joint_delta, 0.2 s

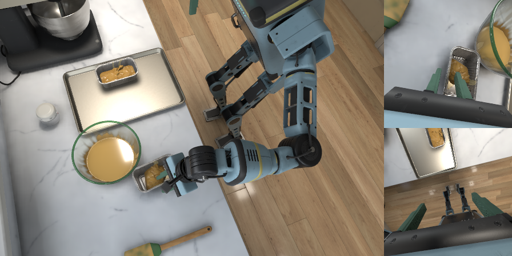R joints 154 9 -82 89 -53 102 -93, 365 22 308, 0 0 -100, 0 -100 0, 110. L joints 79 67 -39 89 76 -76 21, 591 479 49, 47 -13 -87, 8 -98 19, 32. Torso joints 407. Camera 658 706 952, -22 -37 -90, -93 35 8

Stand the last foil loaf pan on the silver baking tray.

L495488496488489512497500
